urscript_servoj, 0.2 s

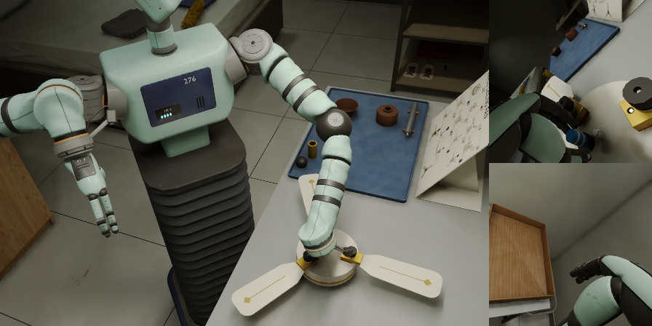R joints 99 79 -64 109 118 -101 85, 471 -240 1336, 0 0 -100, 100 0 0, 81, tips 13 -10 103, 18 89 104, 3 90 105. L joints 64 34 -85 63 140 -132 -121, 409 236 892, -11 1 -99, 85 -52 -10, 28, tips 13 -19 104, 17 -59 105, 4 -60 105. Torso joints 373. Base. Camera 1104 -167 1938, -71 22 -67, 38 92 -10
servoj([1.7315, 1.3834, -1.1152, 1.8996, 2.0514, -1.7650, 1.4862]) # right
rq_move(0) # right
set_thumb([0.013, -0.010, 0.103]) # right
set_index([0.018, 0.089, 0.104]) # right
set_middle([0.003, 0.090, 0.105]) # right
servoj([1.1125, 0.5906, -1.4783, 1.1054, 2.4352, -2.2995, -2.1098]) # left
rq_move(168) # left
set_thumb([0.013, -0.019, 0.104]) # left
set_index([0.017, -0.059, 0.105]) # left
set_middle([0.004, -0.060, 0.105]) # left
set_torso([0.373])
set_base([0.000, 0.000, 0.0000])

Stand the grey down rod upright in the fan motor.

servoj([1.1301, 0.6136, -1.4861, 1.1427, 2.4631, -2.3084, -2.0873]) # left
rq_move(165) # left
set_middle([0.003, -0.060, 0.105]) # left
